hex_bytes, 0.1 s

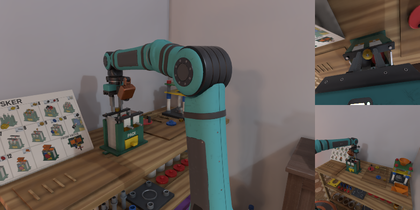R -194 285 1004, 0 100 0, 68 0 74, 34. Base. Camera 464, 0 26 97, 100 0 0

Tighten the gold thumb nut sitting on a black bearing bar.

8008008007FF7FF6FFA2C800800800
